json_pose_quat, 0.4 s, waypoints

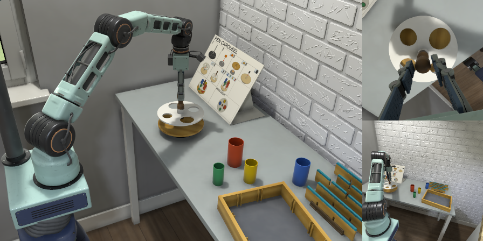R 577 297 183, 0 1 -100, -43 -90 -1, 40. Base. Camera -19 -1025 958, 35 77 -53, 91 -41 0
{"arm": {"position": [0.577, 0.297, 0.183], "rotation": [0.003, -0.975, 0.222, 0.001], "gripper": 0.040}, "base": [0.000, 0.000, 0.000]}

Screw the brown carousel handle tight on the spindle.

{"arm": {"position": [0.577, 0.298, 0.184], "rotation": [0.005, -0.998, -0.060, 0.001]}}
